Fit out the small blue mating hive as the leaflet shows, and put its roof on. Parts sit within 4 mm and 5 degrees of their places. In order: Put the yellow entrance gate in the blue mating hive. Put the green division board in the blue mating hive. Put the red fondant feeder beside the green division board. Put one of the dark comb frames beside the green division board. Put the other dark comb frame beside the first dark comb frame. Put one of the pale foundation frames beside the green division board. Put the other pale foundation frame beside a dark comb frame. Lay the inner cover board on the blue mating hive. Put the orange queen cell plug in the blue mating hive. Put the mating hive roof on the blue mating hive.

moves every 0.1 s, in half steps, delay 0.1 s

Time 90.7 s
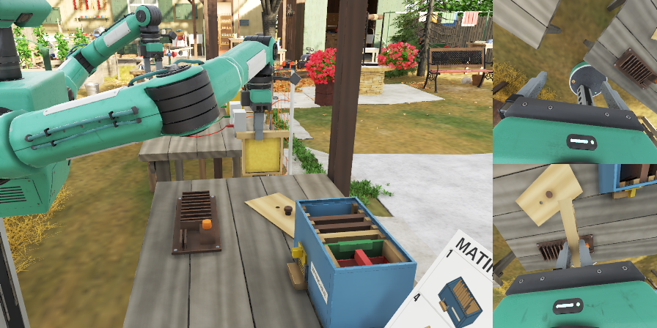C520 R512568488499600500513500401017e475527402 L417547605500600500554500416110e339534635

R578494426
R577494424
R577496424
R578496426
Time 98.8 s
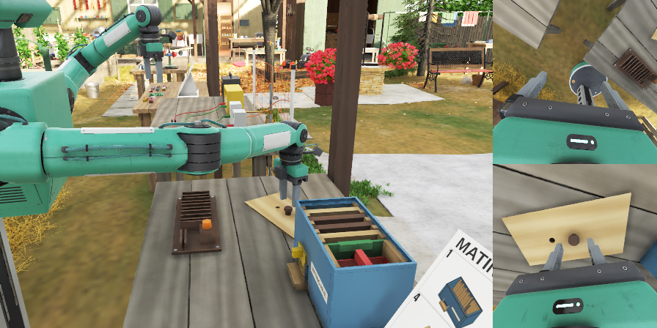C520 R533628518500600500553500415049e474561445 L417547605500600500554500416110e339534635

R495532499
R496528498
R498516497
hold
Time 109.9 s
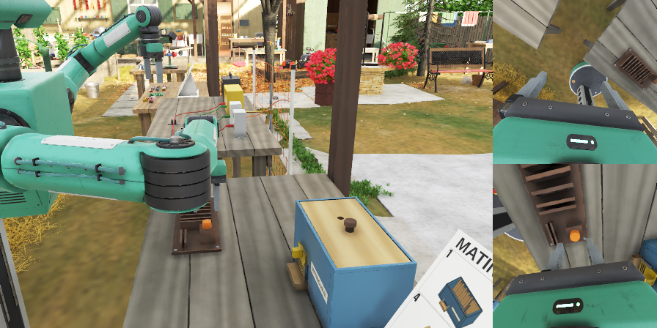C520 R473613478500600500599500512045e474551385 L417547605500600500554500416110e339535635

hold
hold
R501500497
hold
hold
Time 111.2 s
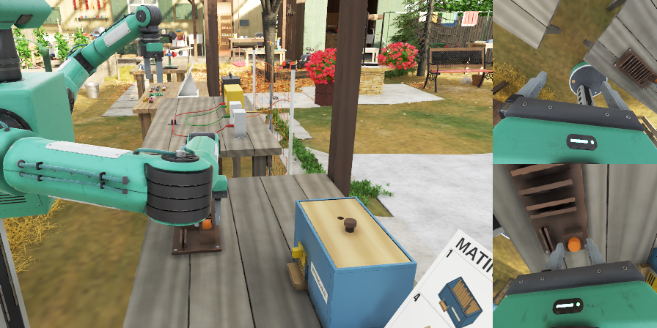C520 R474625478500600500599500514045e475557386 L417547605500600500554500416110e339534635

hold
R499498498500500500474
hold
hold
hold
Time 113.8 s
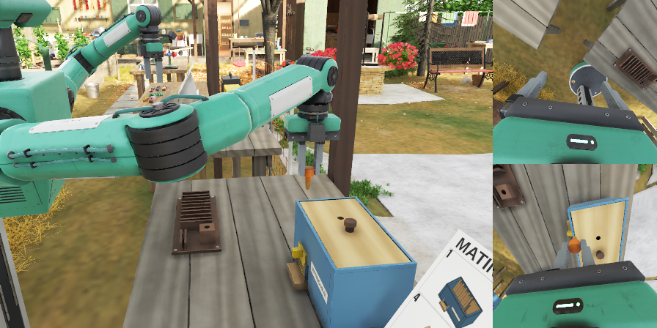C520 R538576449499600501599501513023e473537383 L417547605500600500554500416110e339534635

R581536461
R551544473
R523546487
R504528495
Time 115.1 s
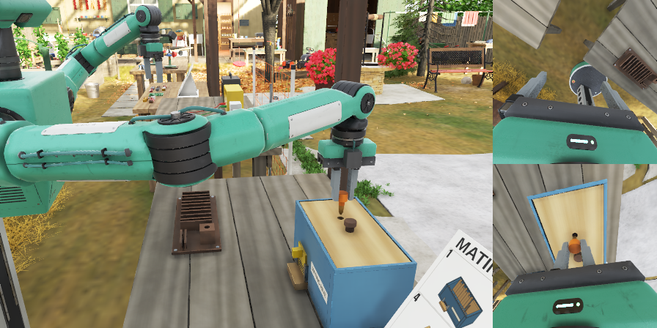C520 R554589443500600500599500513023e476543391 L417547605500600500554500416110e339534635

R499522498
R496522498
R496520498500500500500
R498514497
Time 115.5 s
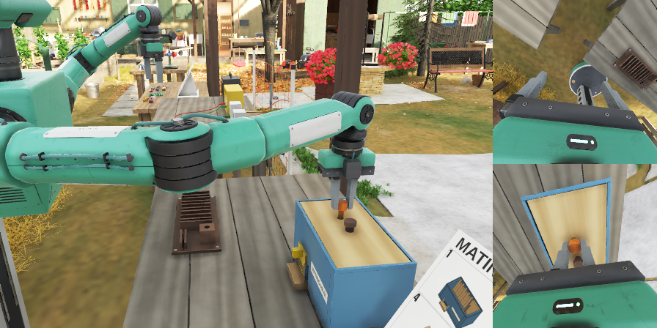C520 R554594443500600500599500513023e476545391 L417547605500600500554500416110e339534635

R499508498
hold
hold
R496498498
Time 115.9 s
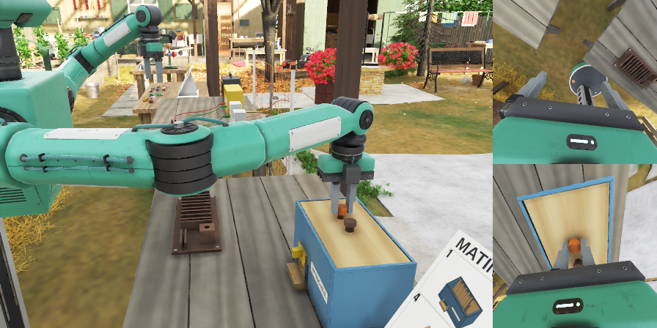C520 R554596443500600500599500513023e476546391 L417547605500600500554500416110e339534635

R496496498
R498494497
R498496497e502490508
Re501496506
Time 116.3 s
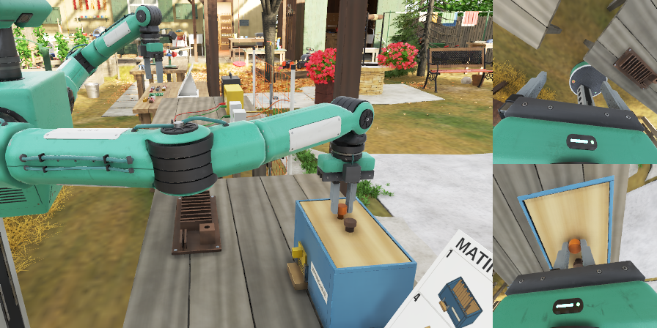C520 R554596443500600500599500513023e476546391 L417547605500600500554500416110e339534635

R498500497500500500500
R498502497
R499502498
hold
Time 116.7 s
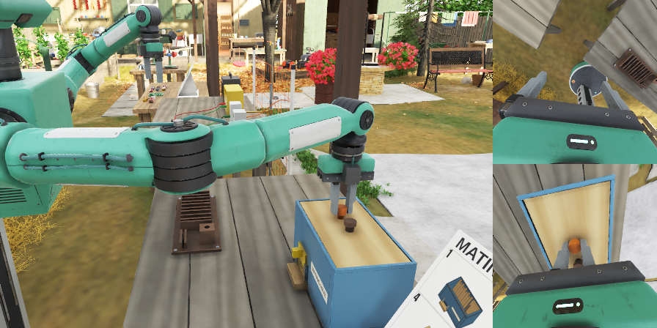C520 R554596443500600500599500513023e476545391 L417547605500600500554500416110e339534635

hold
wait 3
R496498498
hold
hold
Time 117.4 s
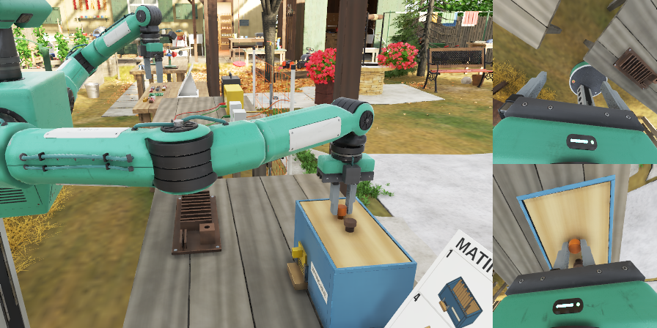C520 R554596443500600500599500513023e476546391 L417547605500600500554500416110e339534635

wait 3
R498502497
R499504498
R497506499
R497508499
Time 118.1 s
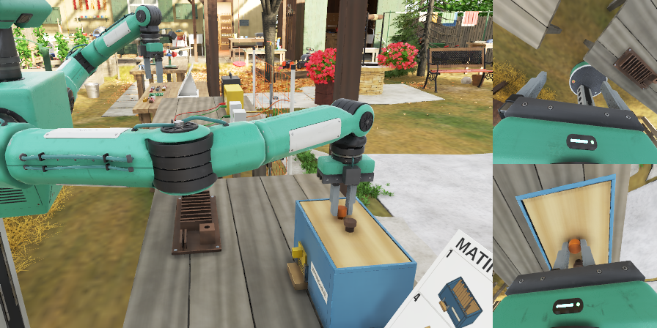C520 R554597443500600500599500513023e476546391 L417547605500600500554500416110e339534635

R498510497
R498510497
R498510497
R498498497
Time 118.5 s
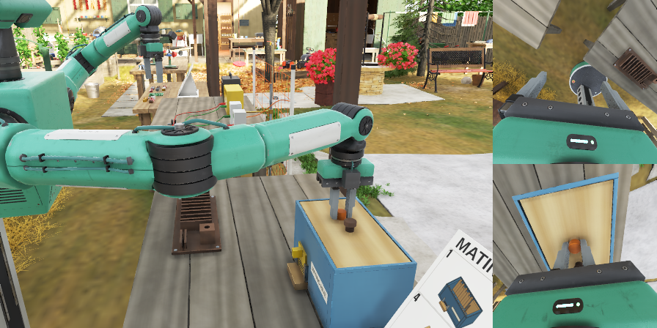C520 R554599443500600500599500513023e476547391 L417547605500600500554500416110e339534635

hold
R499498498
R497498499
hold
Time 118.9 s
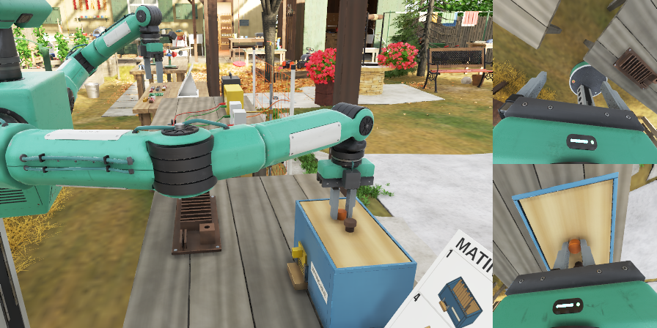C520 R554599443500600500599500513023e476547391 L417547605500600500554500416110e339534635

hold
R498498497500500500511
hold
R497496499
R497478499
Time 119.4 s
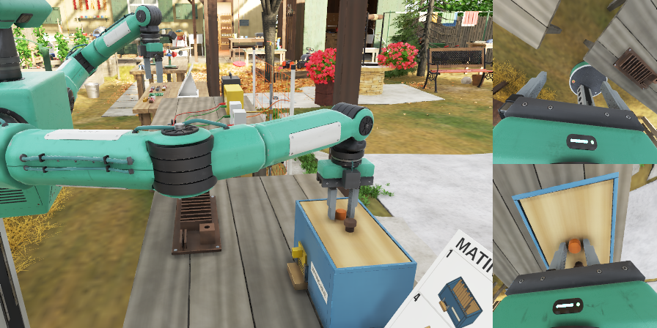C520 R554599443500600500599500513034e476547391 L417547605500600500554500416110e339534635

R496454498
R487442477
R473444453
R459462429502498499500
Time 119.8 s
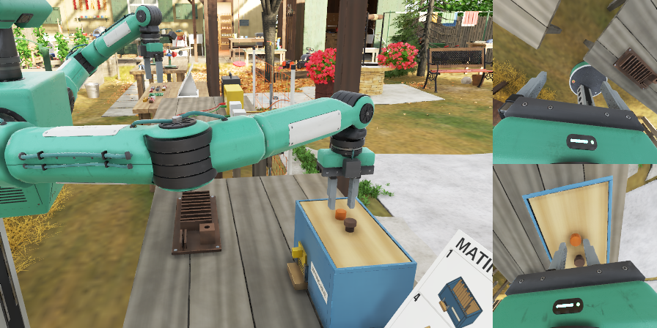C520 R552590440500600500599500513034e474542386 L417547606500600500554500416110e339535635

R449484410
R444496401
R442498402
R443498404500498500500
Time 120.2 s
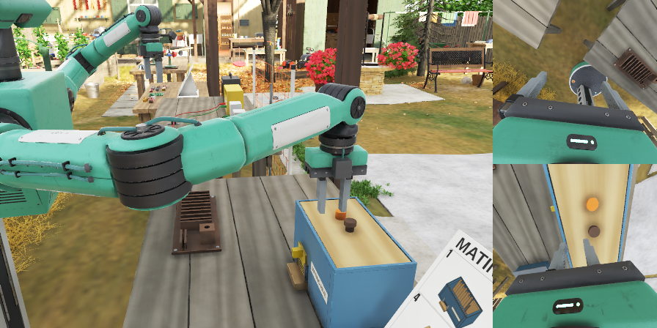C520 R543586423501600500599499514034e467542369 L417547605500600500554500416110e339534635

R443498404
R443500404
R445504403
R445510403499498503500
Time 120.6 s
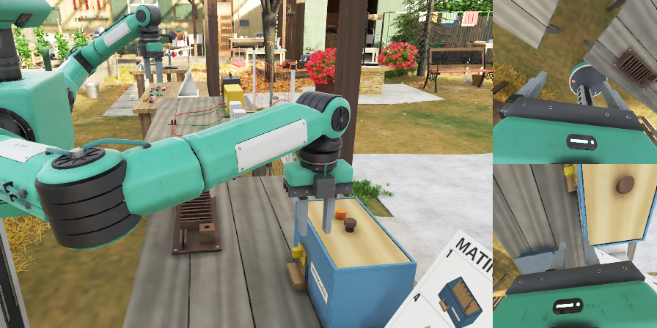C520 R529586399501600500599499515034e450544345 L417547605500600500554500416110e339534635

R443514404498498501503
R444518405500498500500
R444522405500498500506e429508448
R445522407
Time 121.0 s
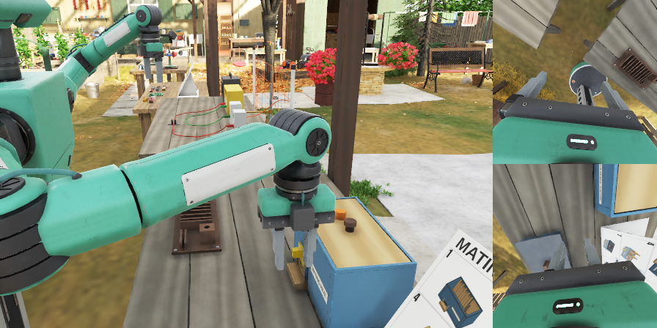C520 R519590381501600500599499516037e438547335 L417547605500600500554500416110e339534635

R445522407500498500505
R445524407
R445526407
R444526405
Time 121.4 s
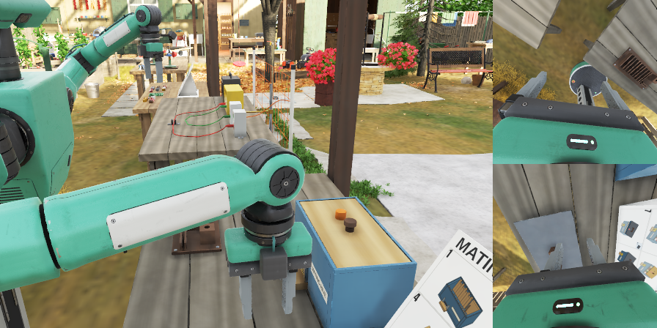C520 R508595360501600500598499518048e421550324 L417547605500600500554500416110e339534635

R445524407
R446526409500498500500
R448526412499498503503
R462532437
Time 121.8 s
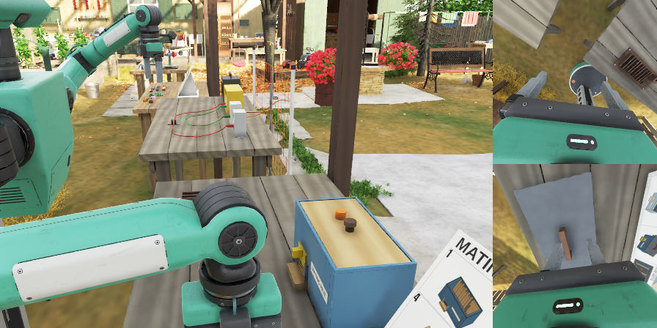C520 R496602339501600500598499518048e404552318 L417546605500600500554500416110e339534635

R478540466500500500500
R490528487
R495510496
hold
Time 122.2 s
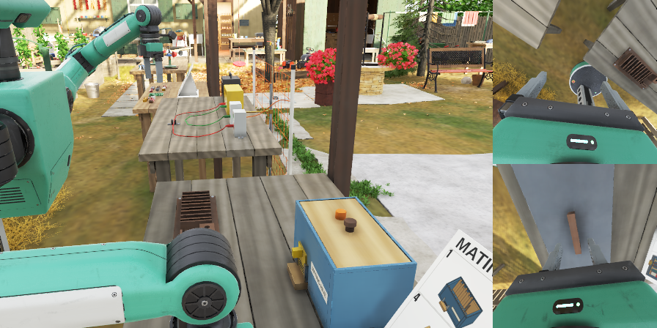C520 R491609330500600500598500519051e398552317 L417546605500600500554500416110e339534635

hold
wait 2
R499496503
R500496504
hold
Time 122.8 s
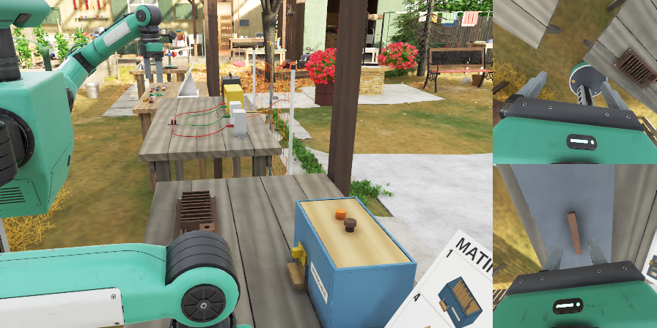C520 R491609330500600500598500518051e398552317 L417546605500600500554500416110e339534635

hold
hold
R498516504
R499534505
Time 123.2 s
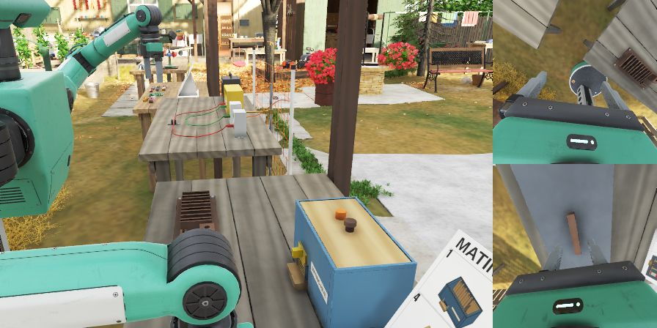C520 R491610330500600500598500518051e398552317 L417546605500600500554500416110e339534635

R499540503
R498538501
R498536501
R498530501
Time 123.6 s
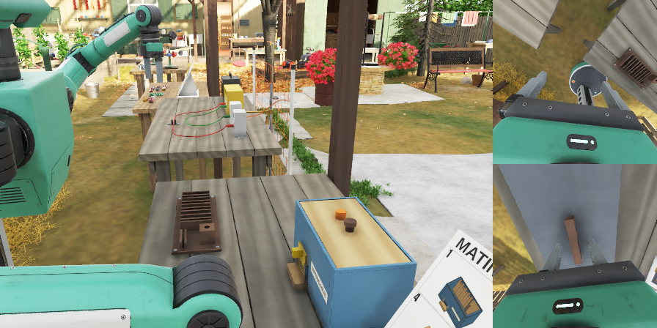C520 R491618331500600500598500518051e399552317 L417546605500600500554500416110e339534635

R498516501
hold
hold
R498498501500498500460
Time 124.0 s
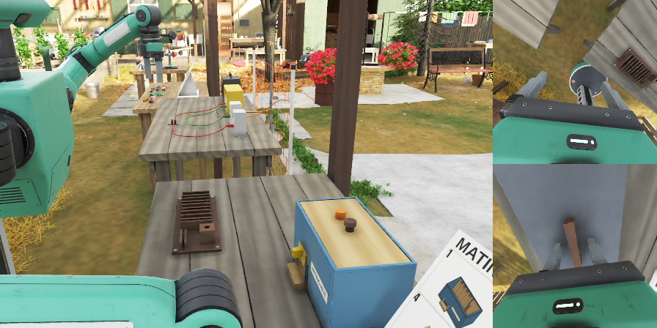C520 R491622331500600500598500518051e400552317 L417546605500600500554500416110e339534635

R498498501500498500460
R498498501500500500460
R498498501500500500472
hold
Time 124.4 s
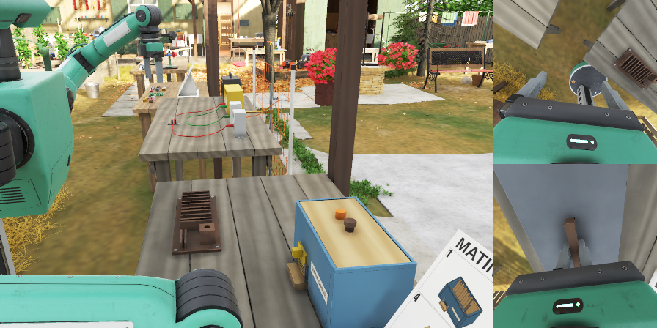C520 R491622331500600500598500519016e400552317 L417546605500600500554500416110e339534635

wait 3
R498474501498500501500
R499446503498502501500
R507418512499502498500
R513400527
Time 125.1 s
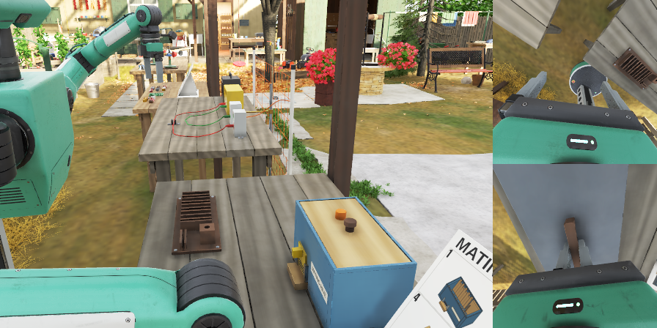C520 R491617331499600500598501519016e400552317 L417546605500600500554500416110e339534635

R527402547
R537414562
R544422569
R545424571500502500500e567484521 Le502498499
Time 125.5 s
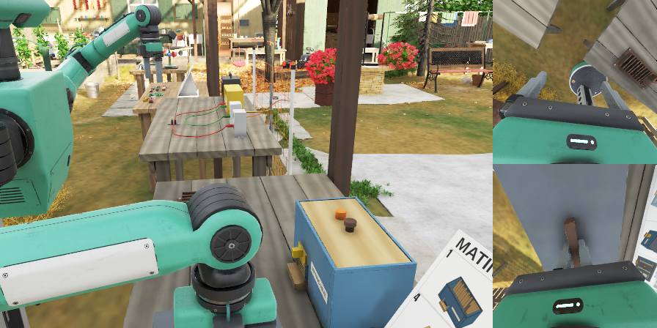C520 R497598340500600499598500518016e406552319 L417546605500600500554500416110e339534635

R545426571e570478527
R543424572e571474531
R543428572
R544428574501500497500
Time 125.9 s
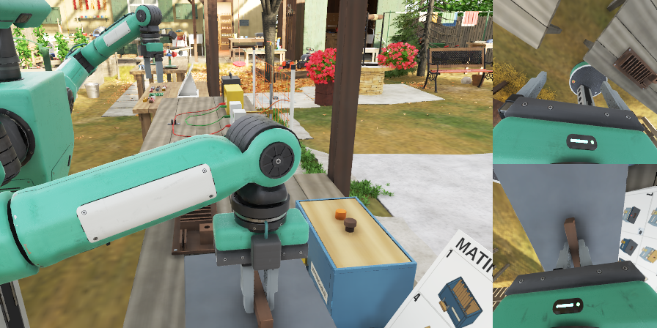C520 R508581357499600499599501517016e425546327 L417547605500600500554500416110e339534635

R545432576
R545434576500502500500
R548436576
R550440580
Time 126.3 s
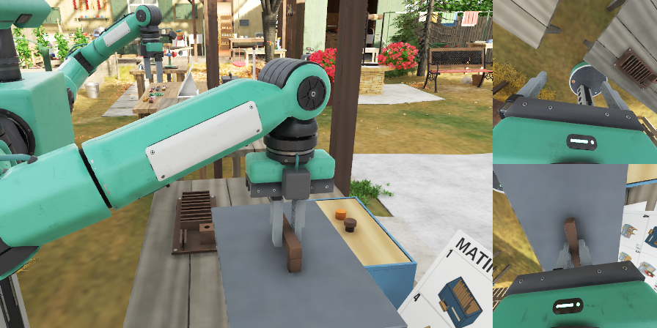C520 R518567374499600499599501515016e441540337 L417546605500600500554500416110e339534635

R548442581
R548444581e555450568
R548444581501502497500e551436574
R548442581e548438581
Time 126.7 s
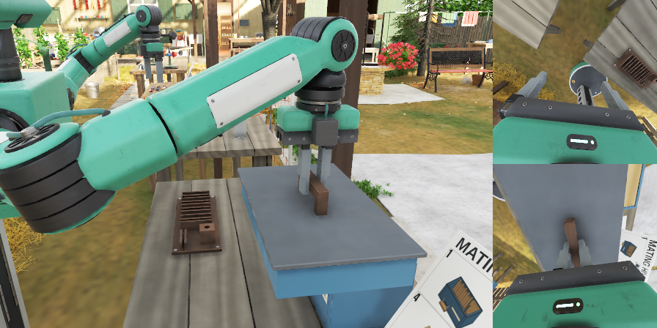C520 R528557390499600499599501516016e451533348 L417547605500600500554500416110e339534635

R549450582e551452590
R553460585e554466598
R553486585e552484599
R553512585500502500500e546500598
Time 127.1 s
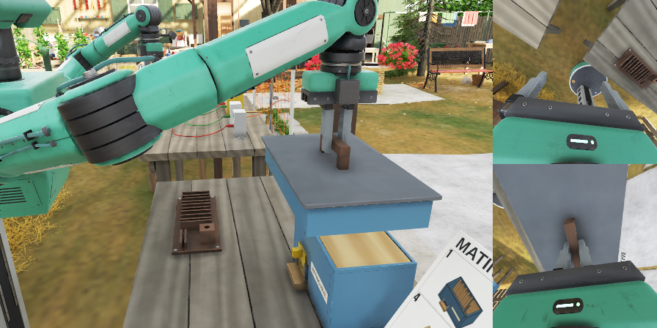C520 R540546408500600500599500514016e461522367 L417547605500600500554500416110e339534635

R550538580e543512593
R543556572e537522580
R533572555499500498500e528532558
R524580539e523540540
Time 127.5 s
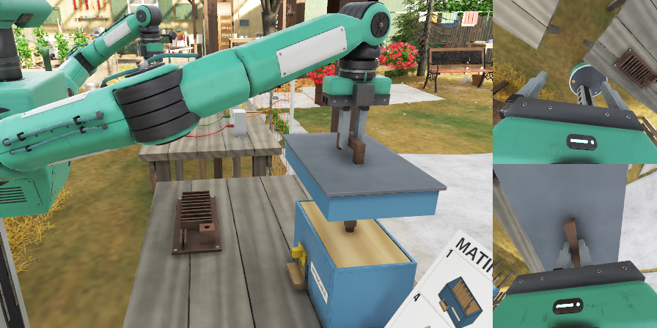C520 R551554426500600500599500513016e470524386 L417547605500600500554500416110e339534635

R512572521e515536519
R503554505
R498526497
R495506496
